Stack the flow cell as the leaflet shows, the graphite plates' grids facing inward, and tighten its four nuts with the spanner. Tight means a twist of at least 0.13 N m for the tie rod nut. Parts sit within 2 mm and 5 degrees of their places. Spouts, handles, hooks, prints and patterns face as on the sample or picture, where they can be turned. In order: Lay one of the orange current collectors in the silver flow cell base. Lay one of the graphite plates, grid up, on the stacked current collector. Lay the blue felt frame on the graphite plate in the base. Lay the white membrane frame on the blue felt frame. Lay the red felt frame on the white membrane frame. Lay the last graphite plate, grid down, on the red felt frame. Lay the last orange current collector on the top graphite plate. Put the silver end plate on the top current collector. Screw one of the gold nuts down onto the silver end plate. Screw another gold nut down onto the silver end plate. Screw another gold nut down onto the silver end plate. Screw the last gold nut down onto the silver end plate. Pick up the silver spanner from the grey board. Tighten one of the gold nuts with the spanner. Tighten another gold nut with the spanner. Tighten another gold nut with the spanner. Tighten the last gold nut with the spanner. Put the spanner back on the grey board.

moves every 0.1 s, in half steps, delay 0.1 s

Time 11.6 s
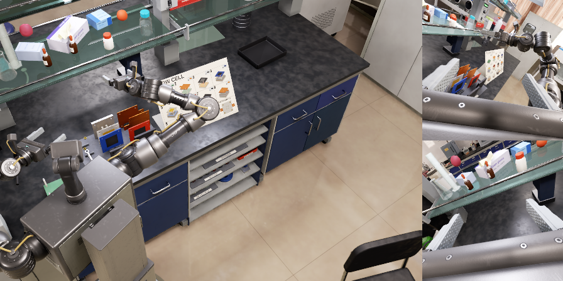C549 R405814615439529574579518558110e506811559 L361806519549507587586477454110e269818445

hold
B500500498
B500500494
B500500488
B500500481
B499500475
R502500500 B499500469
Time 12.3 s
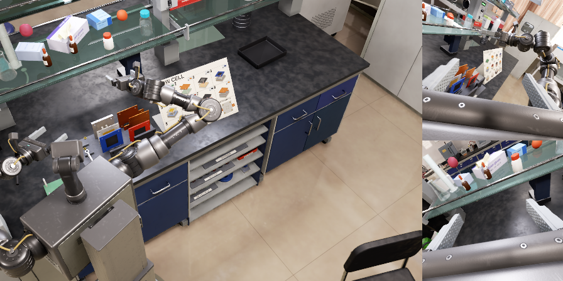C549 R410814615442529576581518556110e509811556 L363806520551507586584477451110e269818449

R504500499 B499500463
B499500457
B499500451
R502500500 L502500500 B499500448
B499500442
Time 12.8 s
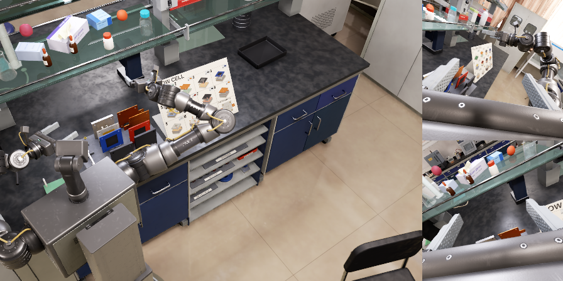C549 R434814612452529583588518544110e524811540 L375806525563507578577477440110e271818468

B499500438
B499500432
B499500428
L502500500 B498500424
R502500498 B498500422
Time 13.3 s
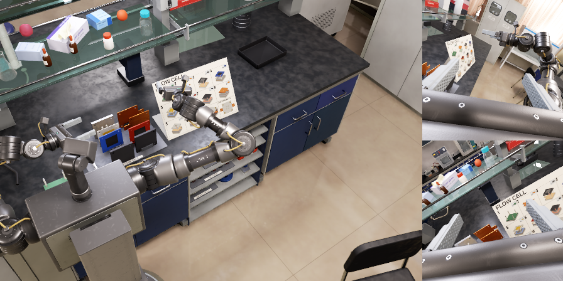C549 R472815601473529592596518523110e544811511 L394806529579507561561477424110e281818497

R502498498 B498500419
R502498498 L500498498 B498500415
B498500414
B498500412
B499500410
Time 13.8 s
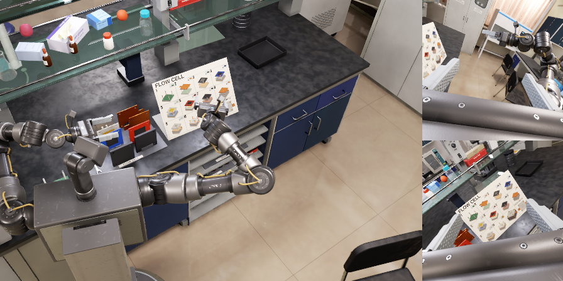C549 R515815574500529596598518495110e558811467 L420806528593507536537477410110e302818530

B498500409
B498500408
B498500408
B498500410
B498500409
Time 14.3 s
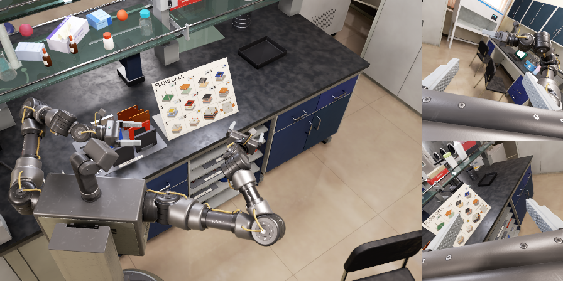C549 R552814532530529591591518464110e558811417 L447806518600507505506477403110e335818558

B498500409
B499500412
B498500414
B498500418
B498500421
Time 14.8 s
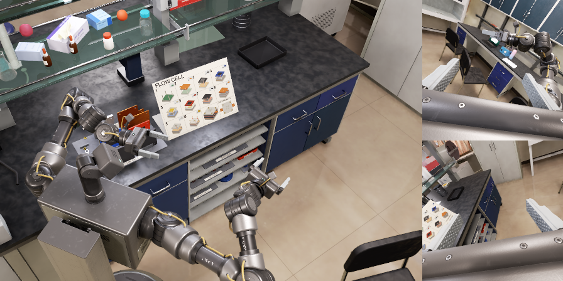C549 R573815481557529577575518437110e542811370 L469806501596507473476477406110e375818574

B499500424
B498500428
B498500431
B498500435
B499500440
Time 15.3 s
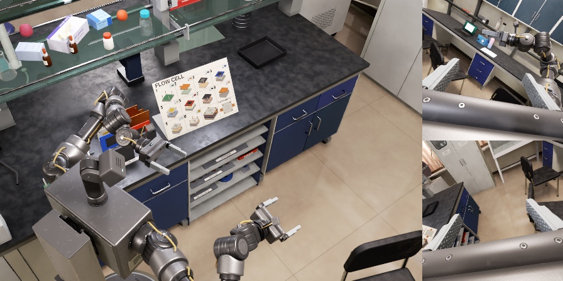C549 R577815435575529559556518419110e518811336 L482806482586507449452477416110e411818576

R498500502 B499500446
B499500451
L499500504 B499500456
L498500502 B499500462
B499500468
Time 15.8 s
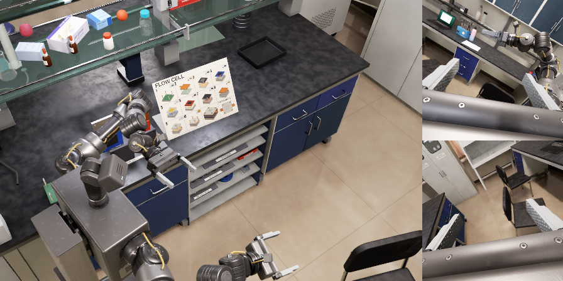C549 R573815403585529543540518410110e496811316 L488806466574507434437477426110e436818573

B499500474
R500498502 B500500480
R501500504 B500500486
R501500506 L499500504 B500500492
B502500498
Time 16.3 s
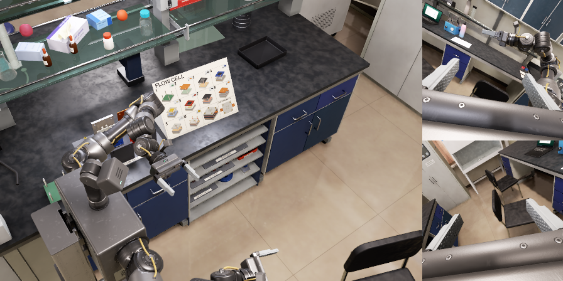C549 R569814388589529536532518407110e485811309 L490806459568507427430477432110e448818569

B507500500
B515500501
B523500501
B532500501
B539500501
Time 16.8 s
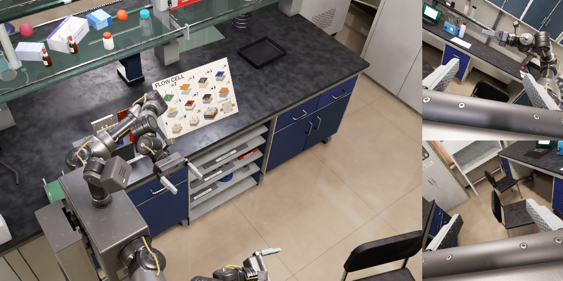C549 R572814390589529535531518407110e489811311 L493806461568507427430477433110e453818572

B547500501
B552500501
B558500501
B563500500
B568500500
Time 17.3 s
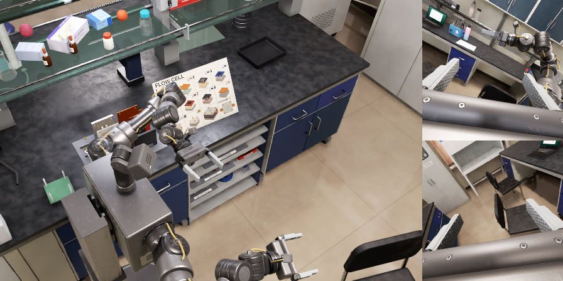C549 R592814404589529535531518407110e509811325 L514806475568507427430477432110e472818586

B571500500
B574500500
B575500500
L500500500 B576500500
B575500500
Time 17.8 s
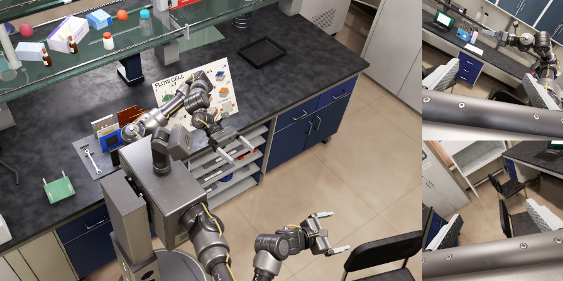C549 R623814426589529535531518407110e539811346 L544806497568507427430477432110e502818607

B575500500
B573500500
B569500500
B566500500
B560500500
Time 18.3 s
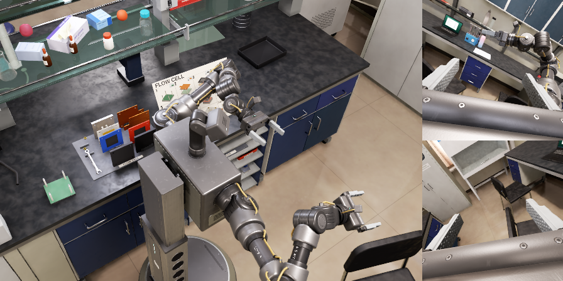C549 R654815447589529535531518407110e570811368 L575806518568507427430477432110e533818629

B555500500
B548500500
B543500500
B535500500
B527500500
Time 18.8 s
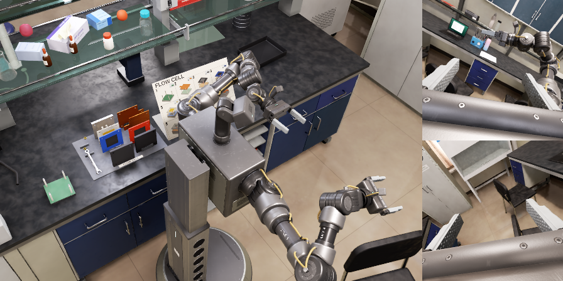C549 R676815463589529535531518407110e592811384 L598806534568507427430477433110e556818644

B519500500
B511500500
B503500501
B500500504
B499500510
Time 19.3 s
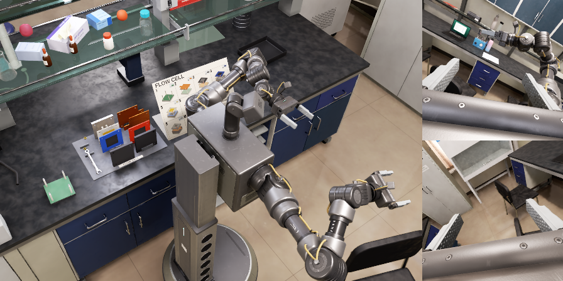C549 R684815469589529535531518407110e600811389 L605806539568507427430477432110e563818650

B500500517
B500500525
B500500531
R501500504 B500500538
B500500542
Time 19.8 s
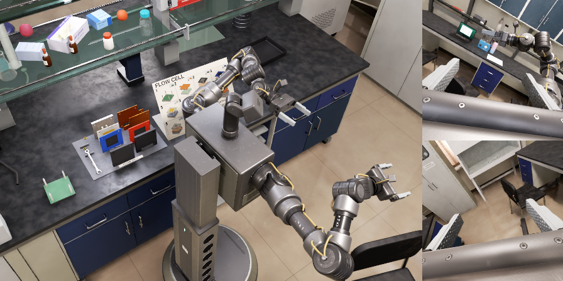C549 R686815479586529541538518409110e608811394 L603806545573507432435477428110e554818652

B500500548
L500500502 B500500554
B500500560
L499500504 B500500564
R498498502 B500500569
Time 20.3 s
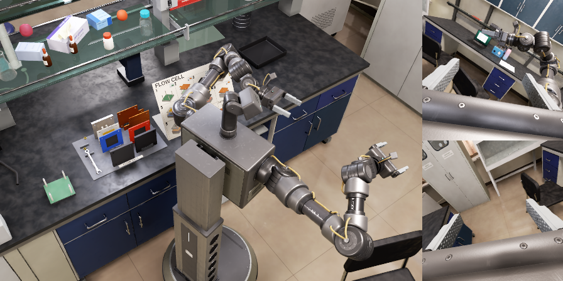C549 R691815509578529556553518417110e629810412 L597806559584507446449477417110e530818656

R498498502 B500500572
B500500577
B500500579
B500500582
R498500500 B500500586
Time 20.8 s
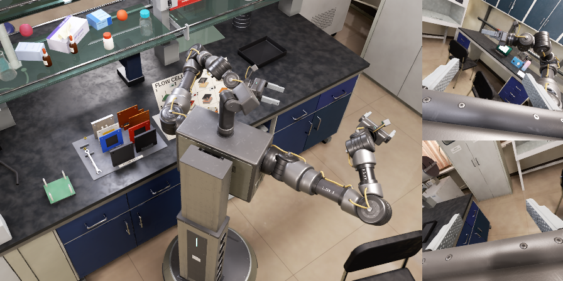C549 R688814554561529574573518434110e653810444 L584806578595507469472477407110e494818654

B500500588
B500500589
R498498500 B500500590
B500500591
B500500591
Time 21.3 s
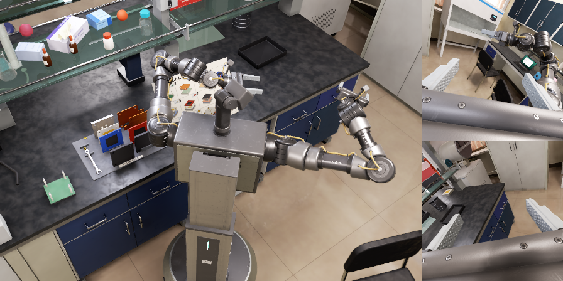C549 R668815604535529589590518459110e670810489 L563806595600507500502477403110e453818639

B500500590
B500500590
B500500590
B500500588
B500500585
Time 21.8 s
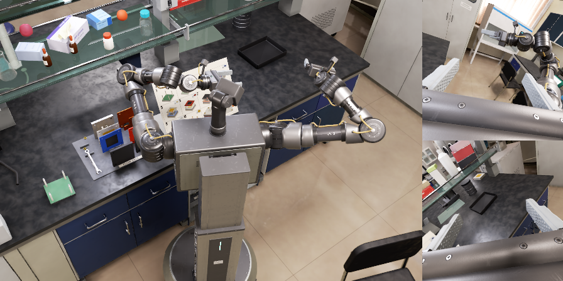C549 R634814647505529596598518490110e672810538 L537806604595507532532477408110e419818612

B500500582
B500500578
R502500498 B500500575
B500500572
B500500567
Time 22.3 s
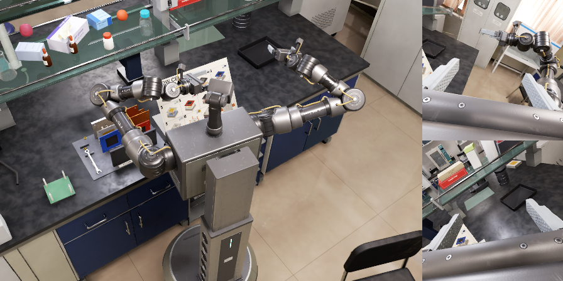C549 R593814674477529593597518518110e660810581 L512806606582507558557477421110e397818579

B500500563
B500500558
B500500553
R502500500 B500500547
B500500541
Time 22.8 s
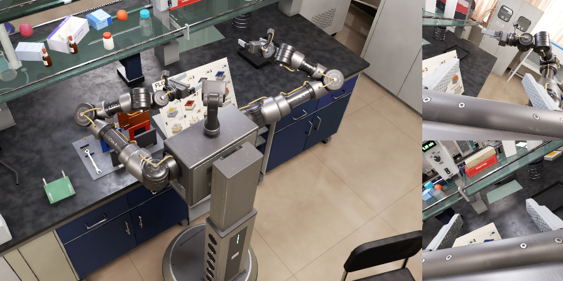C549 R557814686457529586590518539110e643810610 L493806602567507574573477436110e387818551

L502500500 B500500535
R502498498 B500500529
B500500523
R504500499 B500500516
R504500499 L502498500 B500500509
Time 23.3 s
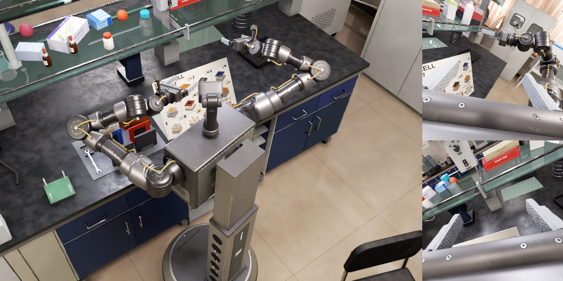C549 R537814689447529580585518549110e632810624 L484806598558507581580477445110e384818534

hold
hold
hold
hold
hold
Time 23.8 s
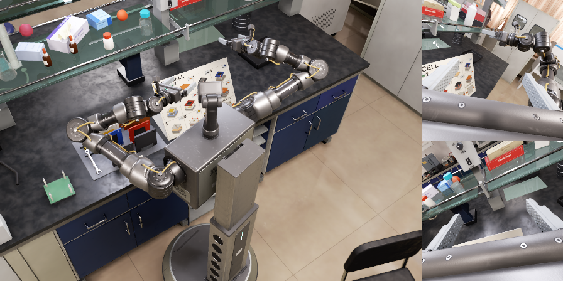C549 R535814690446529579584518551110e630811625 L483806597556507582581477446110e384818532

R500506500 L500506500
R500518500e500518500 L500518500e500518500
R500536500e500536500 L500536500e500536500
R500550500e500550500 L500552500e500550500
R500556500e502554500 L498556500e500556502
R500554500e500552500 L500554500e500554502
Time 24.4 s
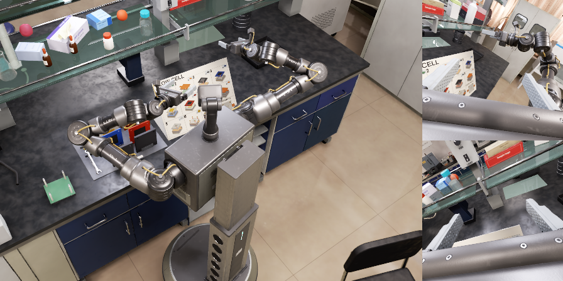C549 R535821690446529579584518551110e631816625 L483812598556507582581477446110e384824533

R500550498e500548500 L500548498e500550500
R500548498e500548500 L502548498e500548500
R500546500e500548500 L500546498e500548500
R500544500e500546500 L500544500e500544498
R500532500e498538500 L500532500e501532496
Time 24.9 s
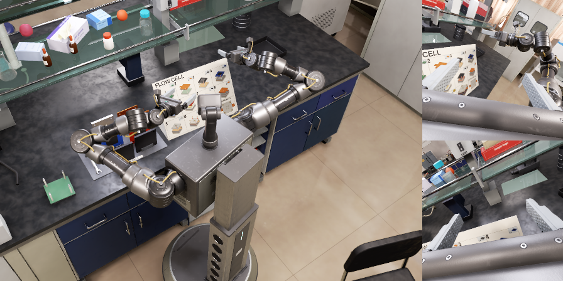C549 R535833689446529579584518551110e631829625 L483825597556507582581477446110e384836533

R500516500 L500516500
hold
hold
hold
hold
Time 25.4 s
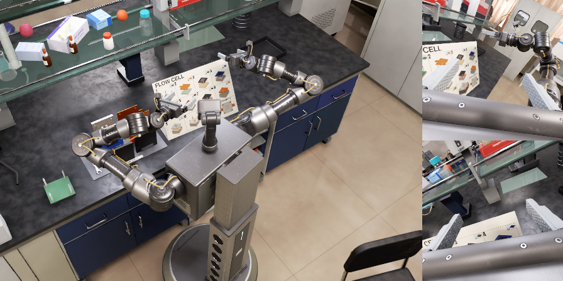C549 R535837690446529579584518551110e630834625 L483828597556507582581477446110e384840532

L493506506493500493460
L486512509483500487460
L478518515473500479460
L475520517469500476460
L473522518466498474460
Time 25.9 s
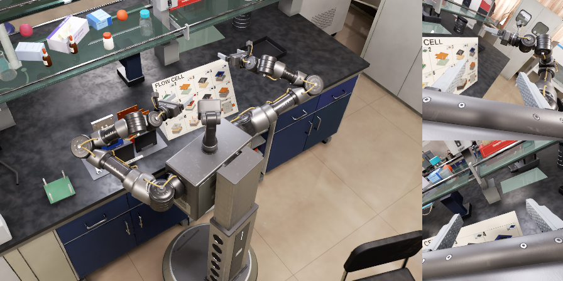C549 R535837690446529579584518551110e630834625 L480830599557510582579466449081e383842531

L473522518464496475462
L473524518464496475500
L473524518467496476500
L471524518467496476500
L471524518465494477500
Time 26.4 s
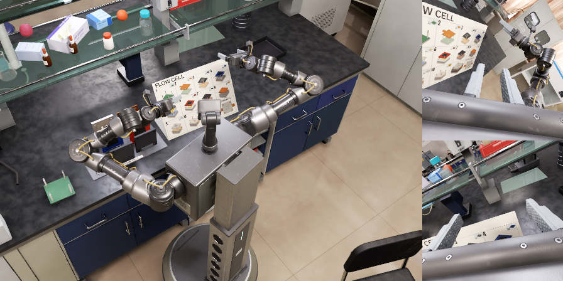C549 R535837690446529579584518551110e630834625 L474836603559521578569437465029e381846528

L471524518465494477500
L471524518465492477500
L471524516465492477500
L471524516465490477500
L469526517465490478500
